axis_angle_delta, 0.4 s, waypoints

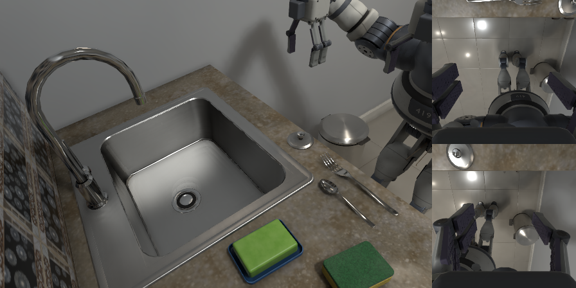R 348 -210 1079, 6 0 -100, -1 -100 0, 85. L 335 79 1111, 0 0 -100, 0 -100 0, 120. Camera 855 314 1453, -28 -68 -67, -85 50 -16

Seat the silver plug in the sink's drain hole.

right position: 2.9 4.4 -4.1; rotation: -0.01 -1.00 -0.04 14.5; gripper: 4.0
left position: 0.0 0.0 0.0
